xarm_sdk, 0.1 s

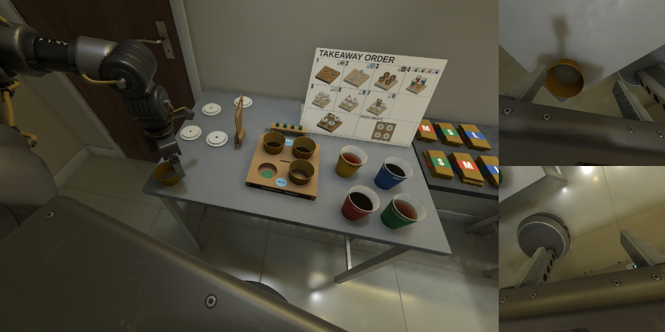R 338 -505 1061, 0 0 -100, 0 -100 0, 110. L 385 386 898, 0 0 -100, -61 -79 0, 100. Base. Head 23 53. Camera 118 29 1377, 56 24 -80, 39 -92 0
right.set_servo_cartesian([338.3, -505.3, 1060.8, -179.9, 0.0, 0.0])
right.set_gripper_position(850)
left.set_servo_cartesian([385.3, 385.7, 897.6, 179.9, -0.2, -37.6])
left.set_gripper_position(776)
base.move(0.0, 0.0, 0.0)
head.move(22.8, 52.7)

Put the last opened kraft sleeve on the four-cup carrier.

right.set_servo_cartesian([338.5, -505.5, 1060.4, -180.0, 0.0, 0.0])
left.set_servo_cartesian([373.6, 418.7, 886.5, 180.1, 0.1, -37.4])
